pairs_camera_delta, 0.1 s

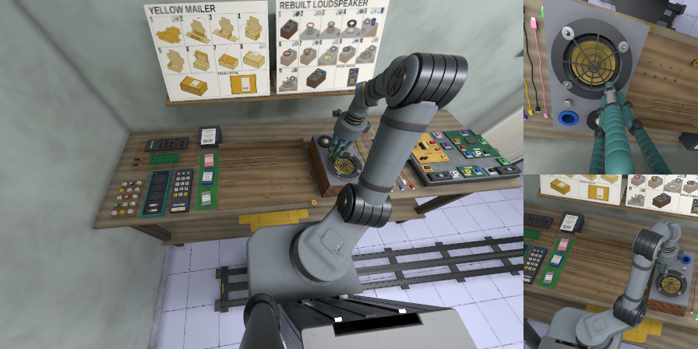R 327 -91 791, 0 53 85, -49 74 -46, 22. Base. Camera 1614, 0 -53 -85

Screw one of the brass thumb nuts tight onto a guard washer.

rotation rx=+0.0 ry=+0.2 rz=+0.3 grip=+10 | base forward=+0 left=+0 turn_left=+0.0
